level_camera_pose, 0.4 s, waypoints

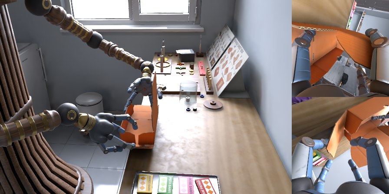R -101 682 964, 70 63 34, 57 -78 26, 92, tips 0 -56 179, 55 0 179, 0 55 179, -55 0 178. L -38 693 1283, -10 34 -94, 83 -48 -27, 195, tips 0 110 178, 110 0 179, 0 -109 179, -110 0 179. Base. Camera 799, -1 45 89, 100 3 0
R475671491570563534557422526092t500500500i500500500m500500500r500500500 L491673571490534406583452473195t500500500i500500500m500500500r500500500 B500500500

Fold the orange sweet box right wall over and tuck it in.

R478659505562568540562427528090t500502499m500500499 L491675571489533406585454474195t500500501i528491483m501500500r501500500
